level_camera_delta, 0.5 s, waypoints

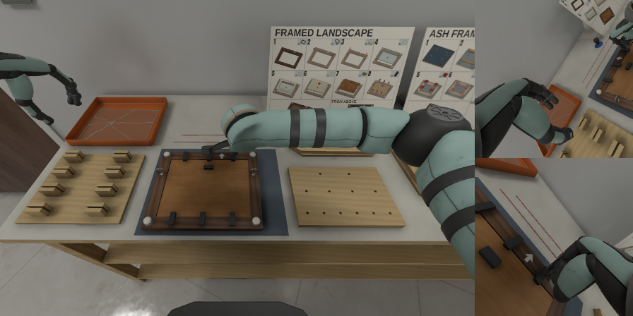R -8 435 377, 0 100 0, -10 0 99, 0, tips 18 37 68, 15 37 104, 5 37 62. L -318 228 301, 0 100 0, -30 1 -95, 44, tips 12 -11 104, 18 -68 105, 3 -68 105. Base. Head 0 41. Camera 1329, 0 77 63, 100 0 0

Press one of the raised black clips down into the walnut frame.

R500512499500502500500t500501500i500501500m500500500 L501500500500500500499i500500500m500500500 B500500500
